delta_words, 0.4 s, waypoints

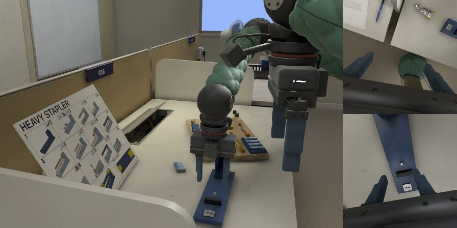R 105 421 782, 0 100 0, 96 0 -29, 56. L 165 190 454, 0 100 0, 16 0 99, 110. Camera 500, 0 30 95, 100 0 0

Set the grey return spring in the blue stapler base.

R left 4 up 54 away 156 tipaway 0 close 22 L right 0 tipaway 0
